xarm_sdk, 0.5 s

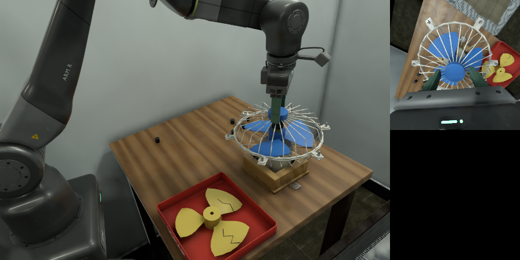R 675 -17 211, 0 0 -100, -69 -72 0, 70. Camera 308 -524 571, 22 81 -55, 94 -33 -11
arm.set_servo_cartesian([674.6, -17.1, 211.0, 179.9, -0.1, -43.5])
arm.set_gripper_position(542)

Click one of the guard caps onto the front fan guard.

arm.set_servo_cartesian([692.4, 57.7, 241.8, 179.9, -0.1, -21.7])
arm.set_gripper_position(434)
